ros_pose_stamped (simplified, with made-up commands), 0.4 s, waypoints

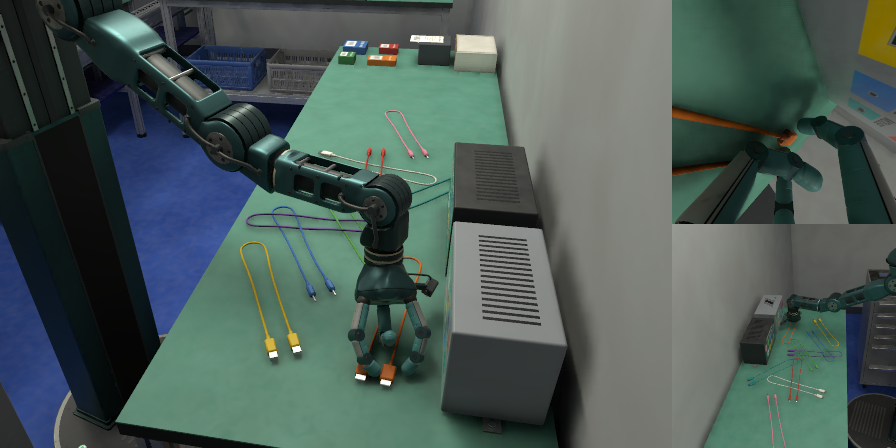R 692 -146 858, 35 -67 -66, 30 -59 75, 38, tips 0 29 106, 23 13 152, -23 13 152. Base. Camera 868 -692 1488, -36 75 -56, 91 42 -1
pose: {position: {x: 0.6919, y: -0.1463, z: 0.8576}, orientation: {x: 0.885, y: 0.216, z: 0.099, w: 0.401}}
gripper: {position: 0.0382}
thumb: {thumb_x: 0.0000, thumb_y: 0.0290, thumb_z: 0.1065}
index: {index_x: 0.0232, index_y: 0.0134, index_z: 0.1523}
middle: {middle_x: -0.0228, middle_y: 0.0132, middle_z: 0.1521}
base: {forward: 0.0000, left: 0.0000, turn_left: 0.000}

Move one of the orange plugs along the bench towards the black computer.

pose: {position: {x: 0.6897, y: -0.1465, z: 0.8556}, orientation: {x: 0.885, y: 0.216, z: 0.098, w: 0.400}}
gripper: {position: 0.0362}
index: {index_x: 0.0142, index_y: 0.0084, index_z: 0.1523}
middle: {middle_x: -0.0253, middle_y: 0.0147, middle_z: 0.1531}
base: {forward: 0.0001, left: 0.0000, turn_left: 0.000}
